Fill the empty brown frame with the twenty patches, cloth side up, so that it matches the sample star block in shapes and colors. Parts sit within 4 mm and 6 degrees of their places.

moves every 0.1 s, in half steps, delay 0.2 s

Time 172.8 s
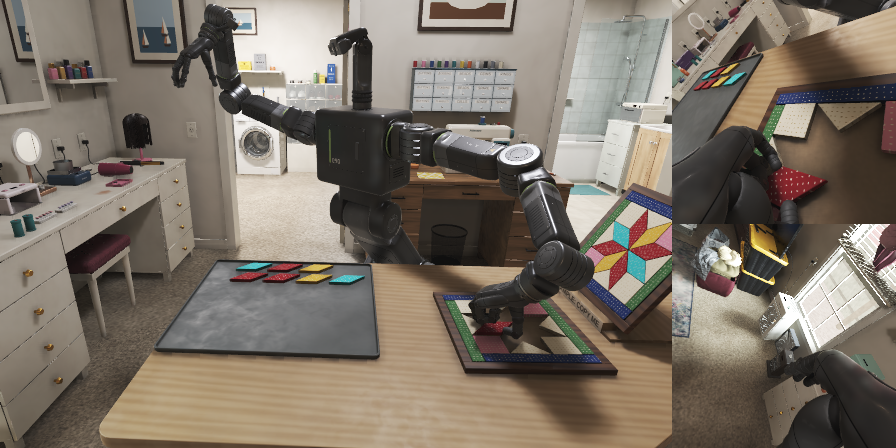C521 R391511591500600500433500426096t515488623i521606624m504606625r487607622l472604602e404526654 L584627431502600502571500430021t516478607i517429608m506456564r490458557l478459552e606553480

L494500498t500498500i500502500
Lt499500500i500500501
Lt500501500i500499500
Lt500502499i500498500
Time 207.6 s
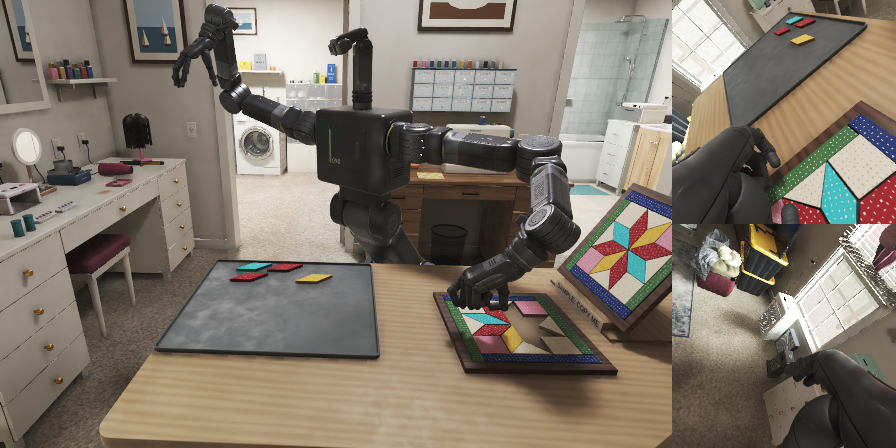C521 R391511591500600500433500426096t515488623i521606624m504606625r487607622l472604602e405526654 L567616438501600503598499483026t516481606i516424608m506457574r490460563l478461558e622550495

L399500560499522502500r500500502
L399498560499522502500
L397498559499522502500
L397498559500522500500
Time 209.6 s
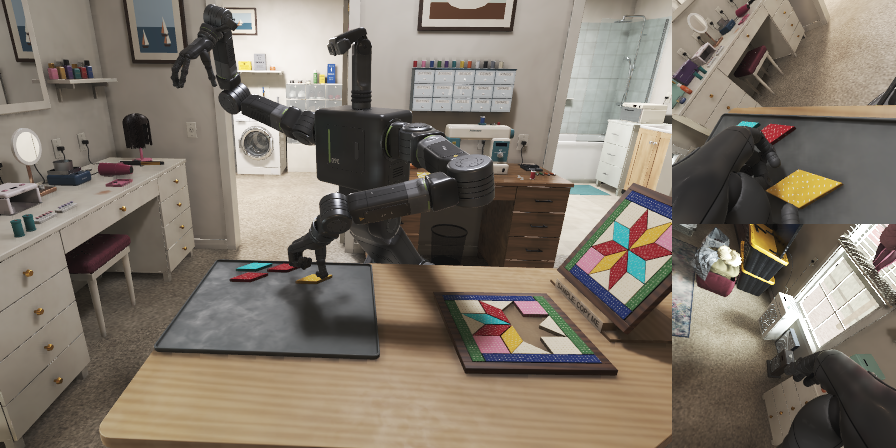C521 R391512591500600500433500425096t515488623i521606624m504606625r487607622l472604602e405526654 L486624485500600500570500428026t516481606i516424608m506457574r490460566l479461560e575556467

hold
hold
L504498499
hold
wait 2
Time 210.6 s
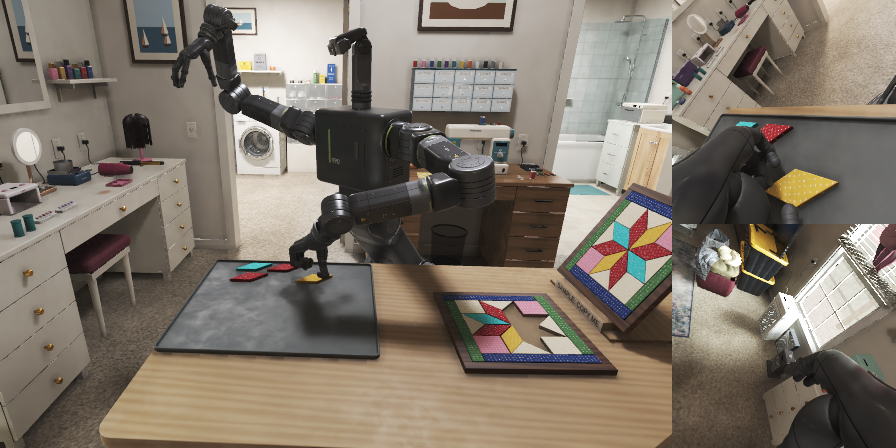C521 R391512591500600500433500425096t515488623i521606624m504606625r487607622l472604602e405526654 L487626486500600500569500427026t516481606i516424608m506457574r490460566l479461560e576557468

L502514501
L502510501
L500506500
hold
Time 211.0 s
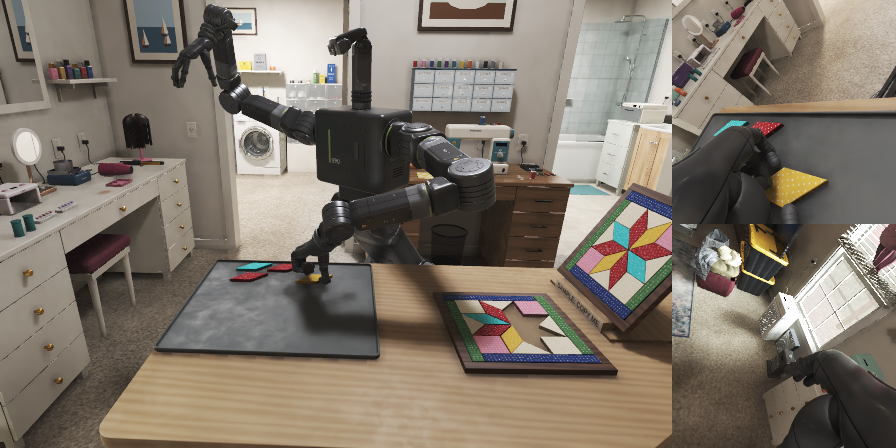C521 R391512591500600500433500426096t515488623i521606624m504606625r487607622l472604602e405526654 L488629487500600500568500427026t516481606i516424608m506457574r490460566l479461560e576559468

hold
Lt500498500i500503499
Lt501496500i501505499
Lt501496500i501505500
Li501505500
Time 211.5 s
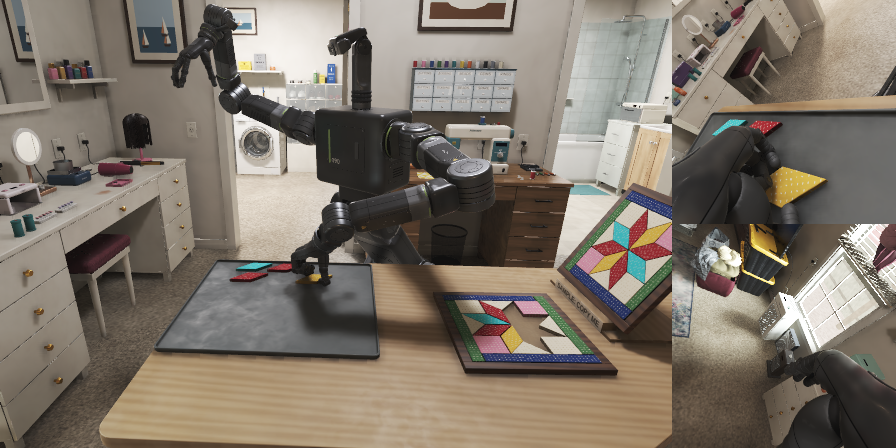C521 R391512591500600500433500426096t515488623i521606624m504606625r487607622l472604602e405526654 L488630487500600500568500427023t516480606i517427607m506457574r490460566l479461560e575559468

Lt500501500i500501500
Lt499498499i500503498m500500497r500499498l500500498
Lr500500497l500500497
L503494499t500495499i500504499m500500497
L503488499m500500497r500500497l501500497
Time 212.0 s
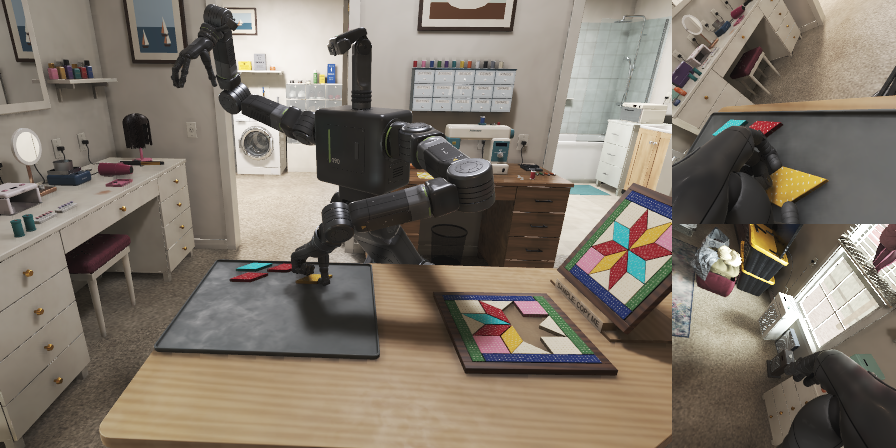C521 R391512591500600500433500426096t515488623i521606624m504606625r487607622l472604602e405526654 L488629487500600500568500427021t516479606i517429607m506457572r491460563l479461558e575559468

L502478501m500500497r500500497
L502470501m500500497l501500498
L511462497500498500500m500500497r499500497l500500498
L526458492501496498500e528478505
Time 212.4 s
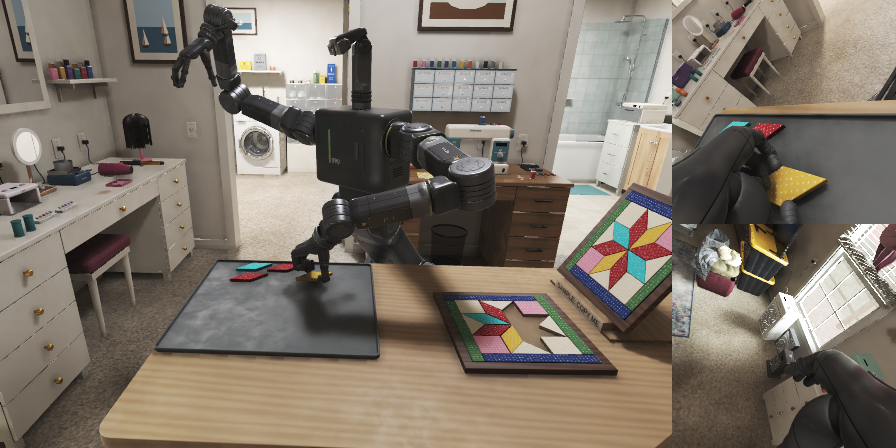C521 R391512591500600500433500425096t515488623i521606624m504606625r487607622l472604602e405526654 L488626487500600500568500427020t516478606i517429607m506456568r491460561l479461555e576558468

L550460483501490498500m500500497r500499498l500499498e553478513
L572466473503484499500e579480523
L595476468503480499500e598482536
L604484464503478499500m500499499r499499499l500499499
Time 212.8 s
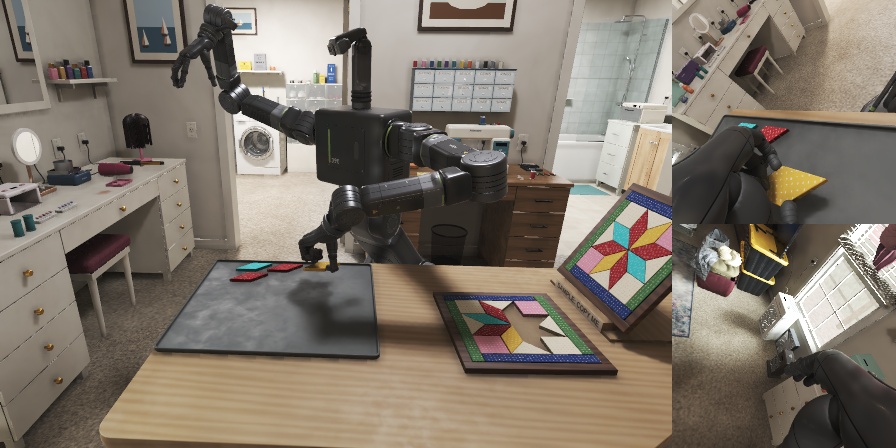C521 R391512591500600500433500425096t515488623i521606624m504606625r487607622l472604602e405526654 L497618483501600501573500432020t516478606i517429608m506456565r490459558l479460553e587553471

L611492463503478499500
L612496461503478497500
L612500461503478497500
L607500461503478497500
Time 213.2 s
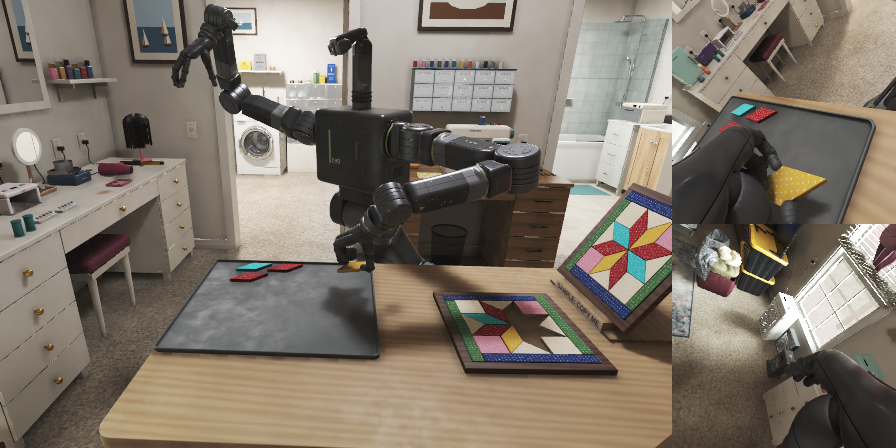C521 R391511591500600500433500425096t515488623i521606624m504606625r487607622l472604602e405526654 L519616476501600502583500444021t516478606i517429607m506455564r490459557l478459552e608551482

L607500461503478499500
L607498461501478498500
L610498460501476496500
L607500461503476497500e543498556
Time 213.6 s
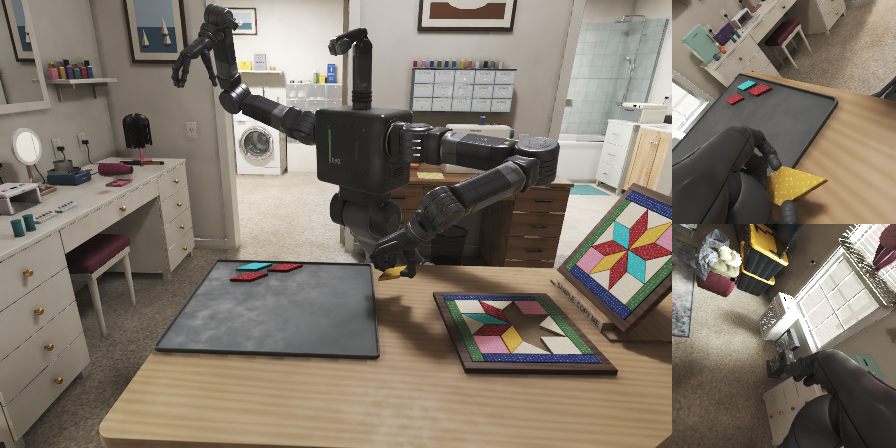C521 R391511591500600500433500425096t515488623i521606624m504606625r487607622l472604602e405526654 L544616467501600504592500460021t516478606i517429607m506455564r490459557l478459552e622550495

L610500460503478499500
L607500461503478499500
L607498461503478497500
L605500461503478497500
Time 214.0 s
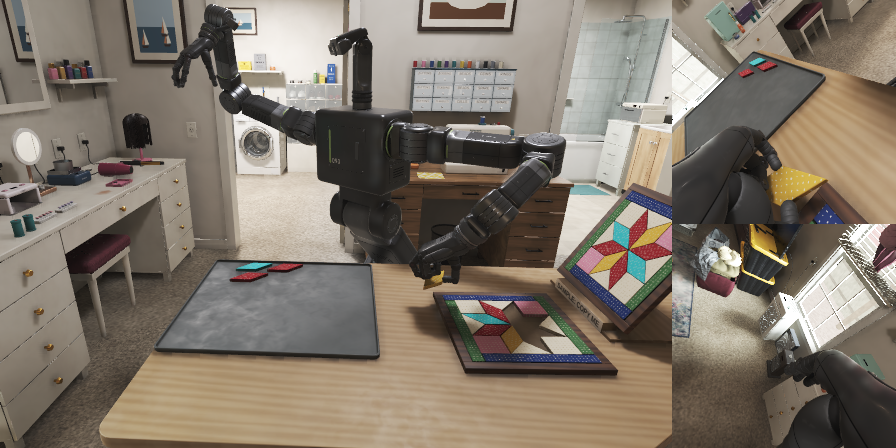C521 R391511591500600500433500425096t515488623i521606624m504606625r487607622l472604602e405526654 L565616460501600506596500474021t516478606i517429607m506455564r490459557l478459552e630549507

L605504461503478499500
L605508461503478499500
L597516466503480499500e504508508
L581524470503482499500
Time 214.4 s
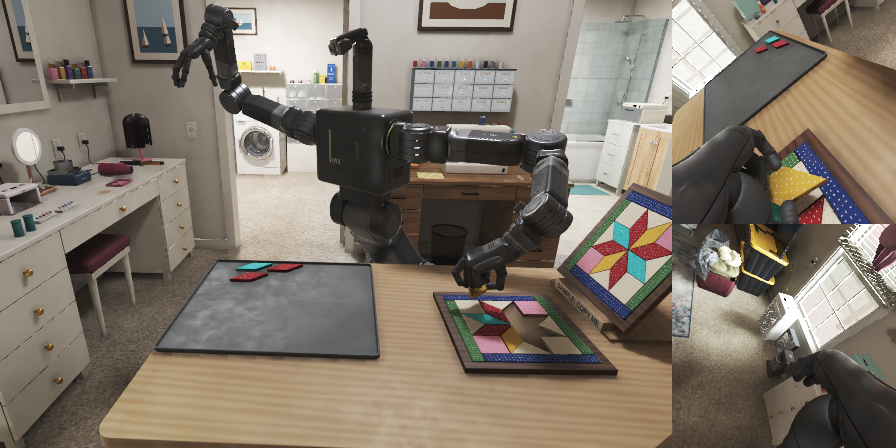C521 R392511591500600500433500425096t515488623i521606624m504606625r487607622l472604602e405526654 L590617451500600509600500491021t516478606i517429607m506455564r490459557l478459552e633548512

L558532477501486498500
L534532486501492498500
L516522495
hold
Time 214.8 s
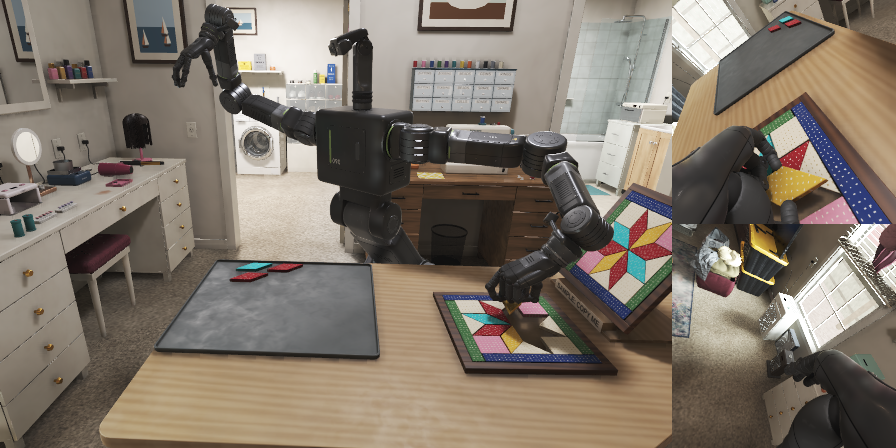C521 R392511591500600500433500426096t515488623i521606624m504606625r487607622l472604602e405526654 L601623448500600510600500500021t516478606i517429607m506455564r490459557l478459552e632550510

hold
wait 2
L496498499
L494498498
L492498498
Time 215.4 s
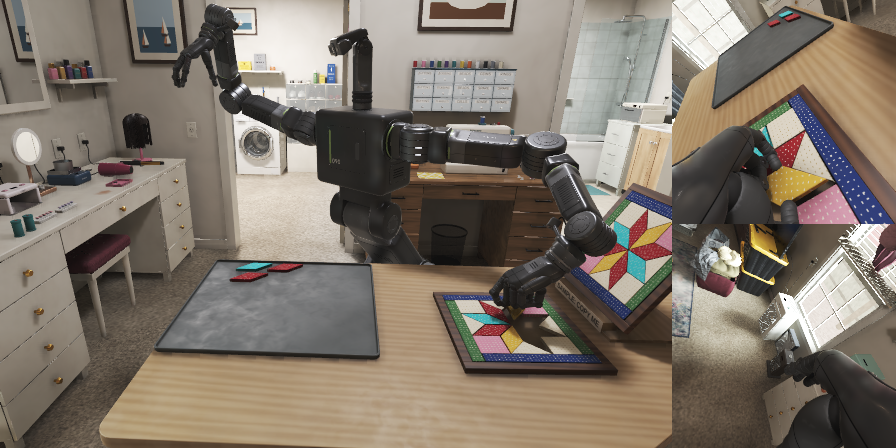C521 R392511591500600500433500425096t515488623i521606624m504606625r487607622l472604602e405526654 L601624448500600510600500500021t516478606i517429607m506455564r490459557l478459552e632550510

hold
hold
hold
L499502502490498499500
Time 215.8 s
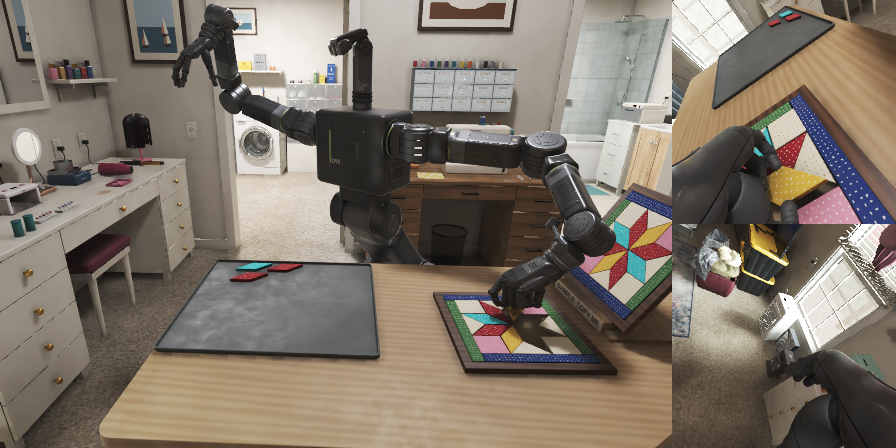C521 R392511591500600500433500426096t515488623i521606624m504606625r487607622l472604602e405526654 L601624447500600510600500500021t516478606i517429607m506455564r490459557l478459552e632550510

L501506504483498501500
L501510504485498499500
L497512501
L498512499
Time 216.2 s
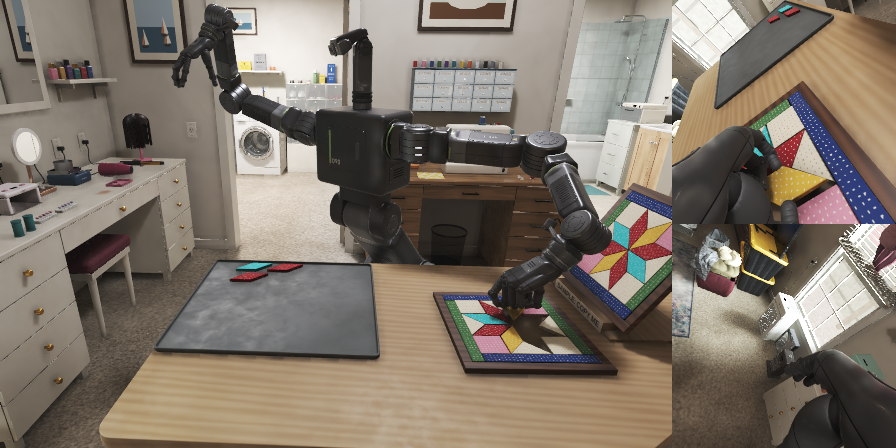C521 R392511591500600500433500425096t515488623i521606624m504606625r487607622l472604602e405526654 L601625448500600501600500501021t516478606i517429607m506455564r490459557l478459552e634550514

L498508499
L498504499
L497502503
L499500504
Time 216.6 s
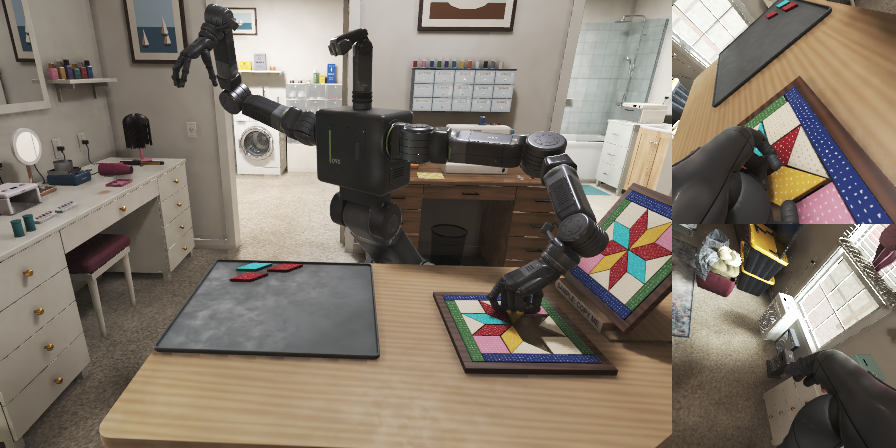C521 R391511591500600500433500426096t515488623i521606624m504606625r487607622l472604602e405526654 L601627448501600501600499501021t516478606i517429607m506455564r490459557l478459552e634550514

L499500504t501498499i501503499r500499500
Lt500499500i500501500
Lt500501500i500499500r500501500
Lr500501500
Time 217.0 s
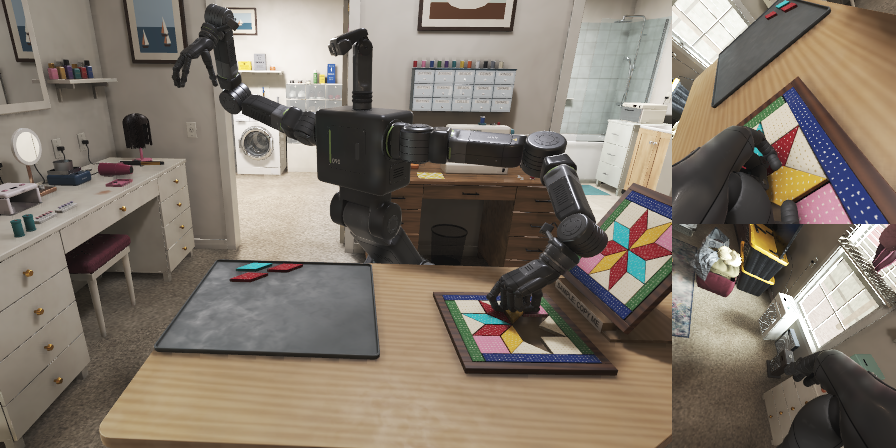C521 R392511591500600500433500426096t515488623i521606624m504606625r487607622l472604602e405526654 L601627448500600501600500501021t517478607i517429607m506455564r490458557l478459552e634550514

Lt500502500i500498500
hold
hold
Lt499501500
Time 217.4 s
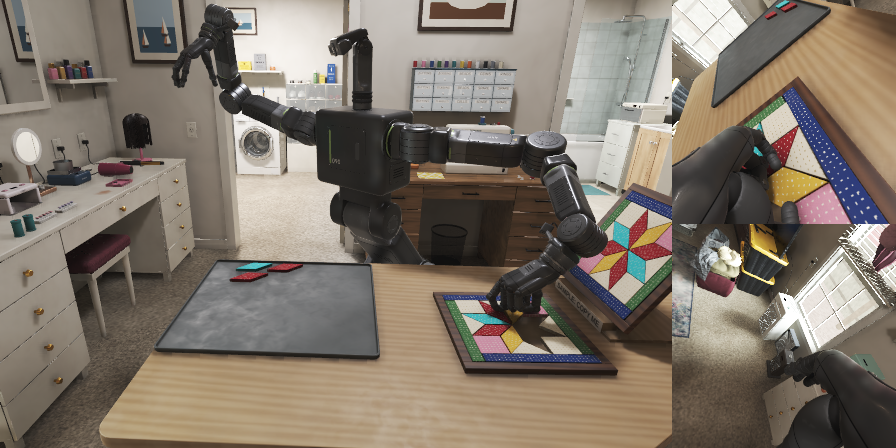C521 R392511591500600500433500426096t515488623i521606624m504606625r487607622l472604602e405526654 L601627448501600501600499501023t517480607i517427607m506455564r490459557l478459552e634550514

Li499498501
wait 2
L498490499
L498480499t500501500i499497501
L488468505500502500500m500501503r500500502l500500502
L474458510500506500500i500499500m500501506r500501504
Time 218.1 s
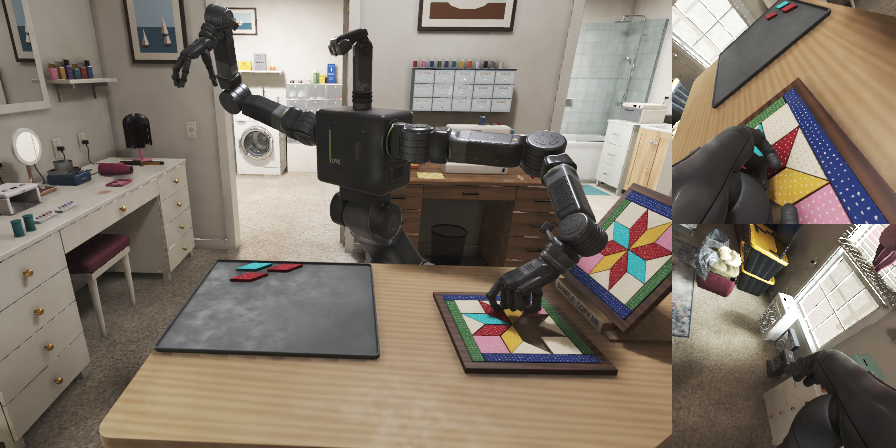C521 R392511591500600500433500425096t515488623i521606624m504606625r487607622l472604602e405526654 L601625448500600501600500501026t516482607i516425608m506455564r490459557l478459552e634550515

L448458519500510500500m500501507l500502505
L426464526500512500500i500501499m500500506
L405474534500516500500m500500504r500500502l500500503
L395482537500518500500r500500502l501500502
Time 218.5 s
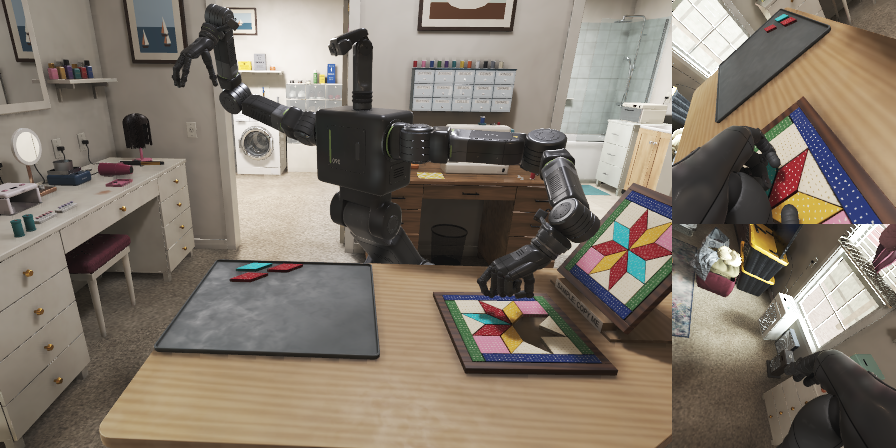C521 R392511591500600500433500426096t515488623i521606624m504606625r487607622l472604602e405526654 L589617453501600500600499494026t516482607i516424608m506457572r490460561l478461557e635548517

L388490541502518501500r500500502
L388496541502518501500m500500501r500500502
L388498541499520502500r500500502l500500501
L390500540499520502500t501500500r500500502
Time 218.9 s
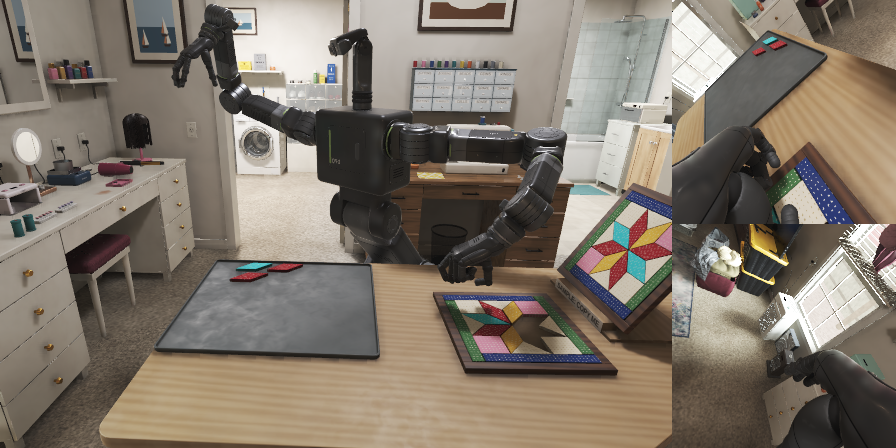C521 R391511591500600500433500426096t515488623i521606624m504606625r487607622l472604602e405526654 L567616461501600501598499480026t516482607i516425607m506457574r490460564l479461559e634547513

L390500542500520500500
L390500542500518500500
L390498542499518502500
L388498539499518502500
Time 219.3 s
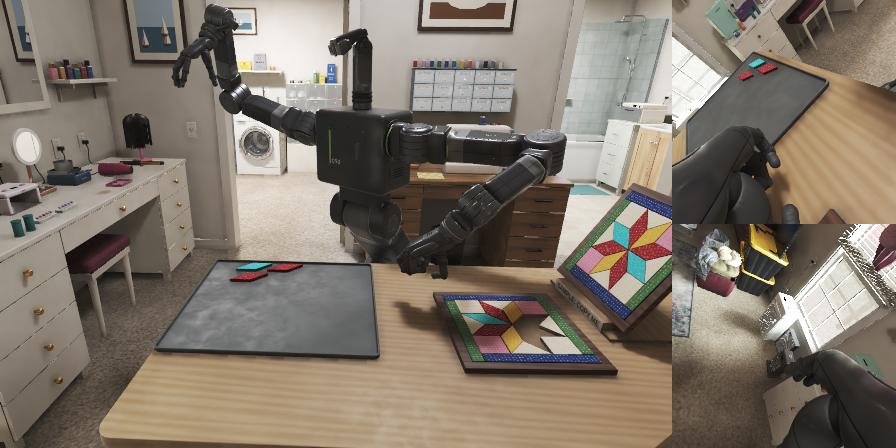C521 R391511591500600500433500426096t515488623i521606624m504606625r487607622l472604602e405526654 L547616469501600501595499468026t516482607i516425607m506457574r490460566l478461559e628548502

L388498539500520500500
L390500542502520501500
L390500542501520503500e422514428
L390498542499518502500e411508431
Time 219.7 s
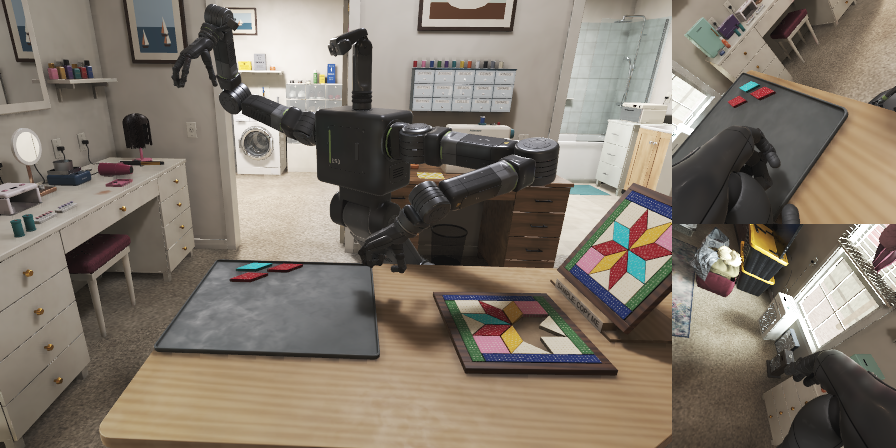C521 R391511591500600500433500426096t515488623i521606624m504606625r487607622l472604602e405526654 L524616478501600501590499455026t516482607i516425607m506457574r490460566l478461559e615551488

L392498541497518501500e405502436
L392500541500518500500e397508441
L390498542500520500500e389510447
L392498543499520502500e383510458
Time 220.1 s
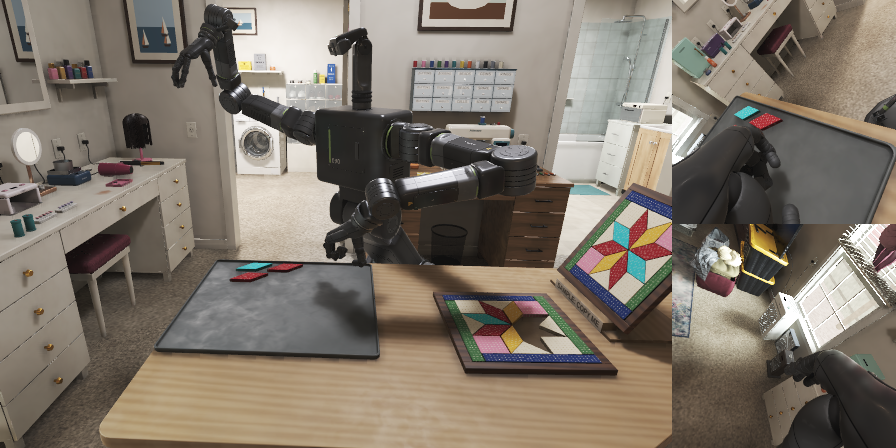C521 R391511591500600500433500426096t515488623i521606624m504606625r487607622l472604602e405526654 L499616487501600500582499442026t517482607i516425607m506457574r490460566l478461559e595553474

L394504541499518502500e382510468
L394508541499518502500e377512477
L403518538500516500500e389516487
L418524532499514502500e404518496
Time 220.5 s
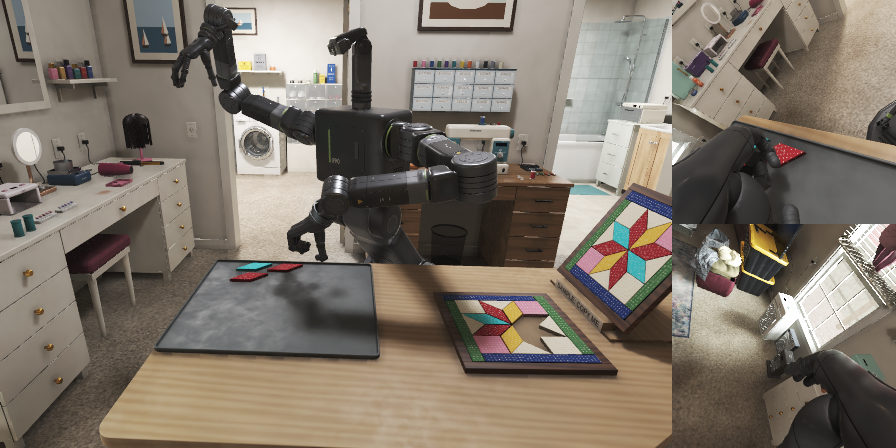C521 R391512591500600500433500426096t515488623i521606624m504606625r487607622l472604602e405526654 L476618496501600500573499432026t517482607i516425607m506457574r490460566l478461559e570555466

L442530523499510502500
L466532514499508502500
L485520506
hold
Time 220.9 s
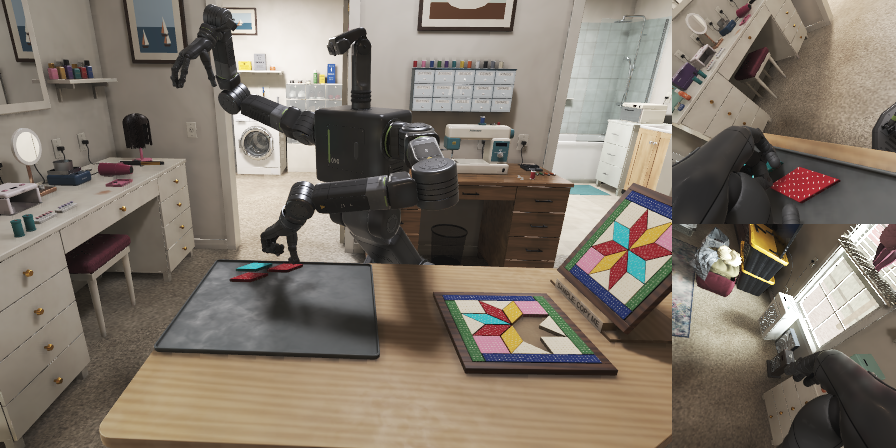C521 R391512591500600500433500425096t515488623i521606624m504606625r487607622l472604602e405526654 L466623500501600500568499427026t517482607i516425607m506457574r490460566l478461559e554559466

L503498499
hold
hold
hold
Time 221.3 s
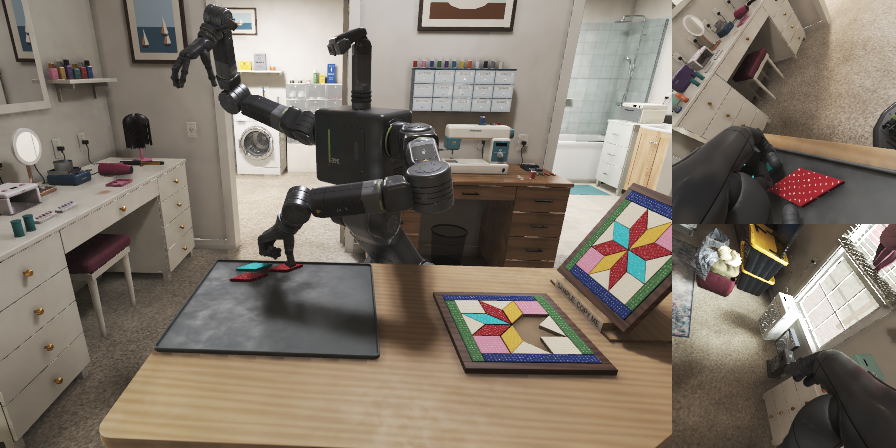C521 R391512591500600500433500425096t515488623i521606624m504606625r487607622l472604602e405526654 L465624501500600500568499427026t517482607i516425607m506457574r490460566l478461559e553560467

L504498499
L506498500
L506498500
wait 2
L508508507
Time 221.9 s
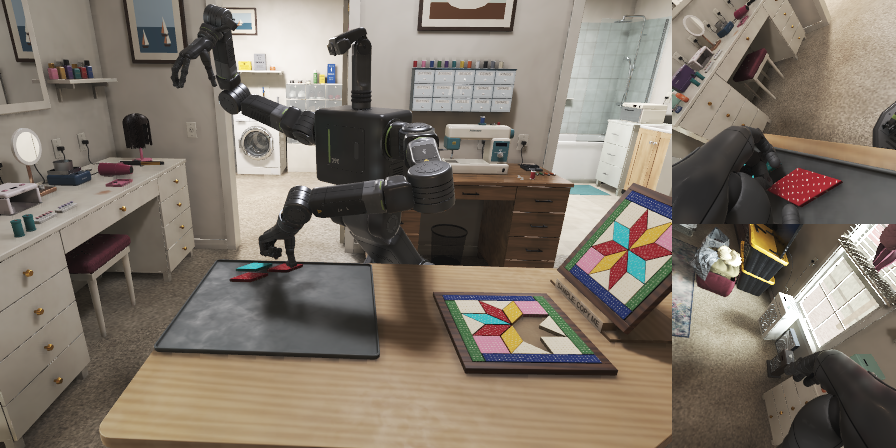C521 R391512591500600500433500426096t515488623i521606624m504606625r487607622l472604602e405526654 L465624501500600500568500427026t517482607i516425607m506457574r490460566l478461559e554560466

L513516511502502501500
L512520508
L506518502
L502514501
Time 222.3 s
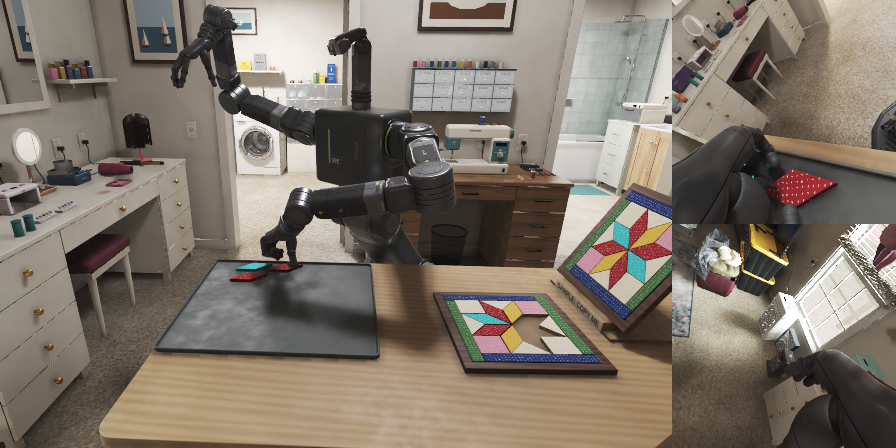C521 R391512591500600500433500426096t515488623i521606624m504606625r487607622l472604602e405526654 L467627502500600501567500426026t517482607i516425607m506457574r490460566l478461559e555561467

L502512501
hold
hold
hold
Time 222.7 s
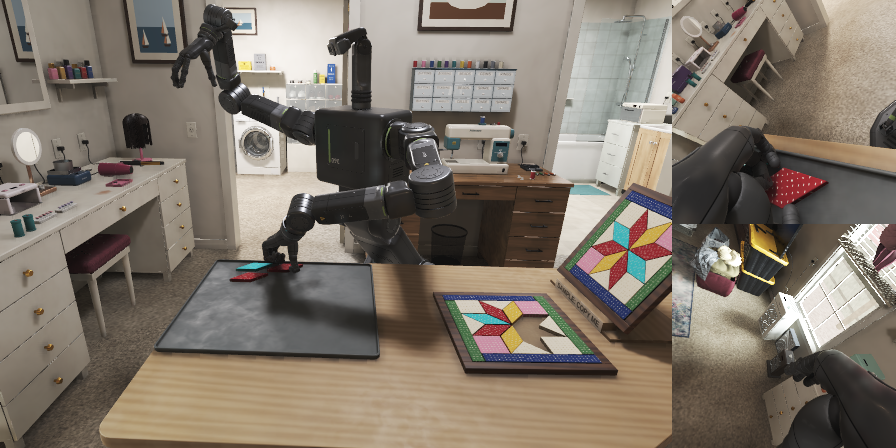C521 R391512591500600500433500426096t515488623i521606624m504606625r487607622l472604602e405526654 L467630502500600501567500426026t517482607i516425607m506457574r490460566l478461559e555563467

Lt500495500i500505501
hold
Li500505500
Lt500501500i500501499
Lt500499499i501503498m500500498r500500499l501500499
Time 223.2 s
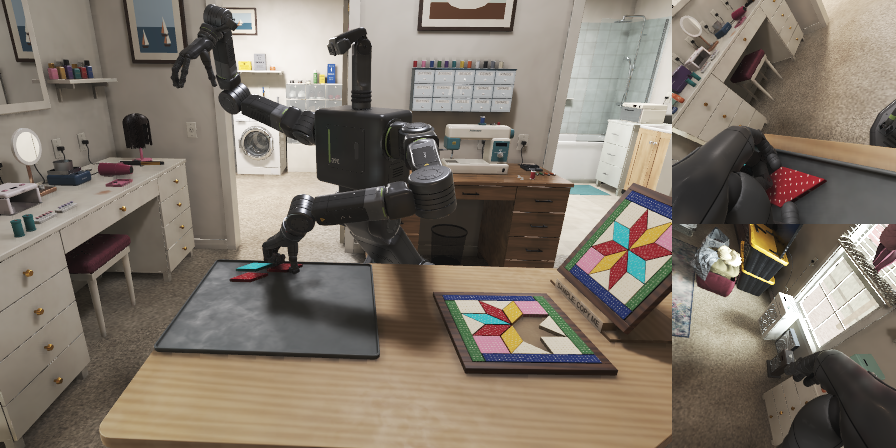C521 R391512591500600500433500426096t515488623i521606624m504606625r487607622l472604602e405526654 L467629502500600501567500426021t516479607i517428608m506457574r490460566l478461559e555563467

Lt500498499i501504498m500500497r500500497l501500497
L501496498t500496499m500500497
L501492498t500496499i500504499m500500497r500500497
L502484501m500500497r500500497l500500498
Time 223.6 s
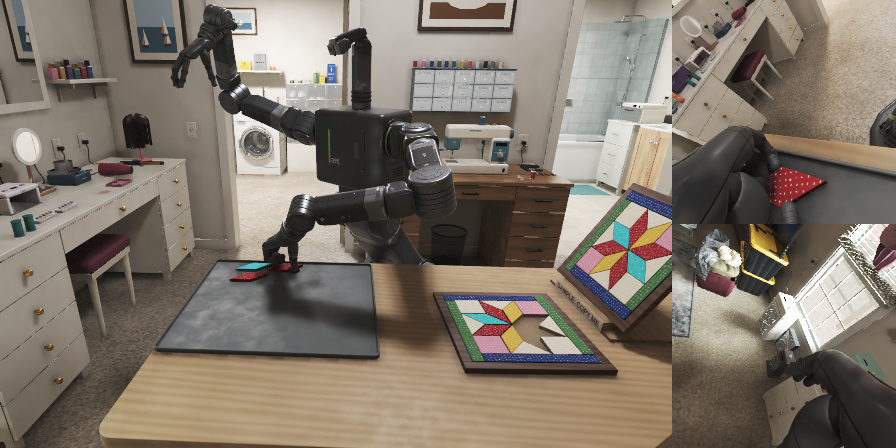C521 R391512591500600500433500426096t515488623i521606624m504606625r487607622l472604602e405526654 L467629502500600501567500426021t516479606i517429607m506457571r490460563l479461557e555563467

L502474501m500500497l500500498
L508466496m500500497r500500497l500500498
L518460491500496500500m500500497r500499498l500499498e525476495
L536458480500488500500e546470496
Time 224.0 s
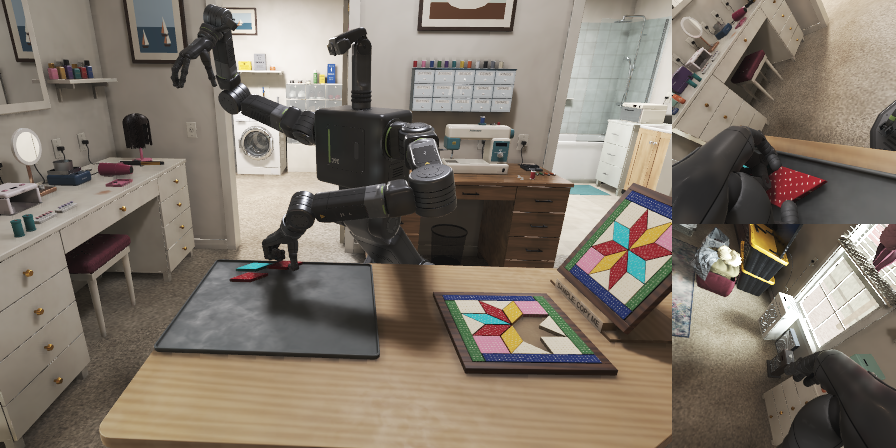C521 R391512591500600500433500426096t515488623i521606624m504606625r487607622l472604602e405526654 L467626502500600501567500426020t516478607i517429607m506457568r490460560l479460555e555561466

L557462466500480500500m500499498r500499499l500499498e574470499
L578470454503474499500e601478506
L593480446503470499500r500499499e617482515
L601488442503466499500
